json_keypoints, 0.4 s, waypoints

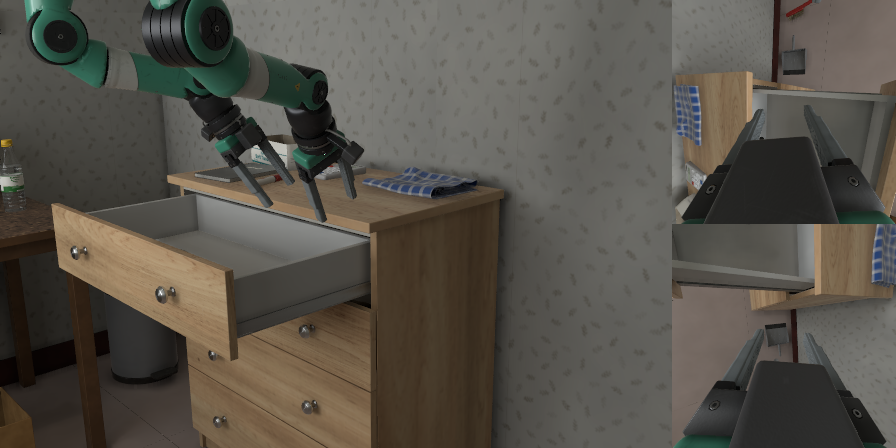R 330 -81 237, 49 26 -83, 87 -15 47, 58. L 329 82 238, 48 -27 -83, -88 -14 -46, 58. Base. Camera -458 -966 500, 64 72 -25, 74 -67 -2
{"right": {"points": [271.4, -112.5, 337.0, 295.9, -74.9, 219.0, 364.3, -86.7, 255.4]}, "left": {"points": [270.6, 114.1, 338.2, 294.4, 76.1, 220.2, 362.8, 87.3, 256.3]}, "base": [0.0, 0.0, 0.000]}

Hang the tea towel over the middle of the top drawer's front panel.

{"right": {"points": [271.3, -112.4, 337.0, 295.8, -74.8, 219.1, 364.1, -86.6, 255.5]}, "left": {"points": [270.3, 114.5, 338.4, 294.2, 76.3, 220.5, 362.6, 87.7, 256.6]}, "base": [7.9, 3.6, -0.001]}
